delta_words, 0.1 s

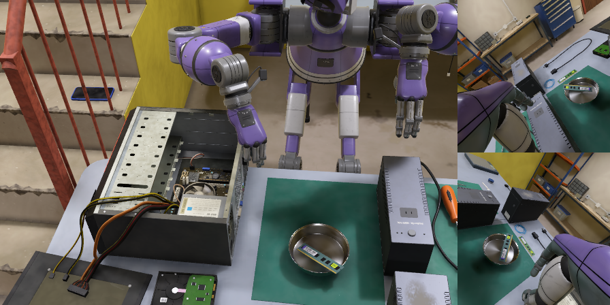R 0 957 958, 0 100 -1, 34 -1 -94, 13, tips 15 27 124, 15 66 125, 6 44 75, -10 40 66. L 345 885 1002, 0 100 0, 15 0 99, 96, tips 15 12 123, 21 -106 124, 4 -106 125, -13 -107 122. Camera 1194, -5 70 71, 100 7 0

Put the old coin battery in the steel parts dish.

R left 27 up 5 away 22 ccw 9 open 1t500500500i500500500m500500500r500500500 L right 0 tipaway 0
